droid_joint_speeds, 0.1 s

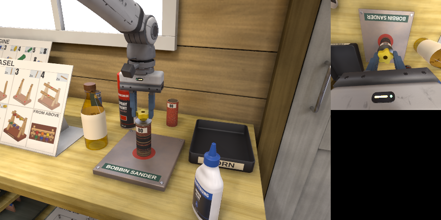R joints 18 24 92 0 64 -14, 578 -168 154, 0 0 -100, 7 100 0, 38. Torso joints 492. Camera 25 -279 418, 91 8 -41, 9 -100 2

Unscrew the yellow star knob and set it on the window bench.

[0.00, -0.01, 0.01, 0.00, 0.00, -2.00, 1.00, 0.000]
